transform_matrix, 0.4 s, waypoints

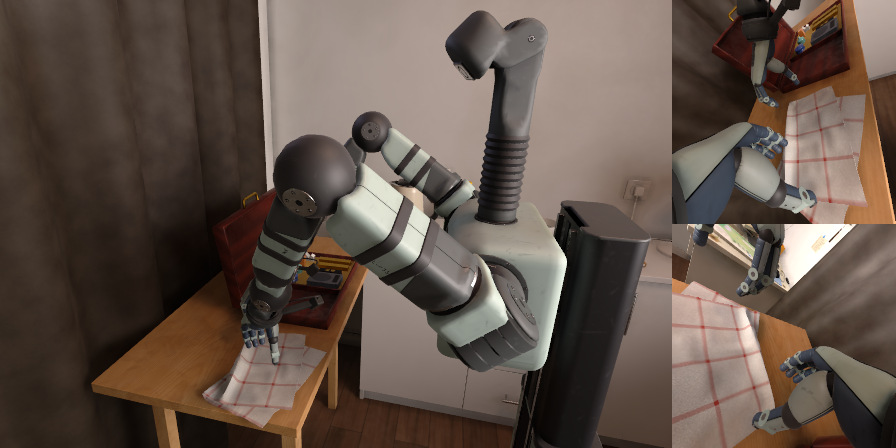R 526 -82 91, -1 1 -100, 75 66 0, 60, tips 13 3 105, 18 75 106, 4 77 105, -10 77 103. L 454 75 114, -8 0 -100, -74 68 6, 64, tips 12 -1 105, 18 -77 105, 4 -77 105, -11 -78 102. Base. Camera 147 720 637, 24 -91 -34, -97 -25 1
right matrix: -0.663 0.749 -0.014 0.526 0.749 0.663 0.012 -0.082 0.019 -0.002 -1.000 0.091; gripper: 0.060; thumb: 0.013 0.003 0.105; index: 0.018 0.075 0.106; middle: 0.004 0.077 0.105; ring: -0.010 0.077 0.103
left matrix: -0.673 -0.735 -0.079 0.454 -0.738 0.675 -0.002 0.075 0.055 0.057 -0.997 0.114; gripper: 0.064; thumb: 0.012 -0.001 0.105; index: 0.018 -0.077 0.105; middle: 0.004 -0.077 0.105; ring: -0.011 -0.078 0.102
base: 0.000 0.000 0.000

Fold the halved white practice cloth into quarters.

right matrix: -0.276 0.961 0.022 0.497 0.961 0.276 0.011 -0.112 0.005 0.024 -1.000 0.063; gripper: 0.062; thumb: 0.013 0.002 0.105; index: 0.018 0.076 0.105; middle: 0.003 0.077 0.105
left matrix: -0.306 -0.947 -0.096 0.454 -0.952 0.308 -0.001 0.095 0.030 0.091 -0.995 0.111; gripper: 0.063; index: 0.017 -0.077 0.105; middle: 0.003 -0.077 0.105
